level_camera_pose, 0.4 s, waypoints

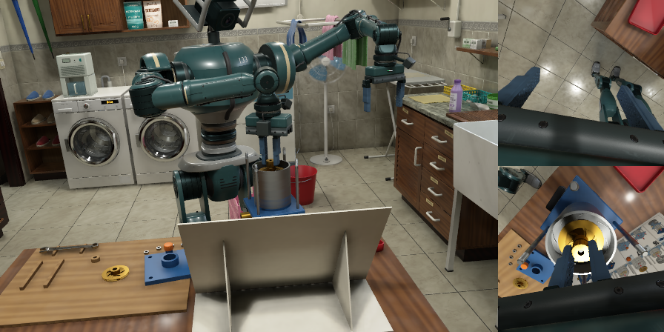R 34 369 1108, 1 100 1, 91 0 -40, 21. L 396 295 1353, 0 100 0, -92 0 -39, 110. Base. Camera 1463, -2 33 95, 100 6 0
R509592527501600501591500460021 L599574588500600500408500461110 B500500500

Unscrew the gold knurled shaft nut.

R508592527500600501591499542000
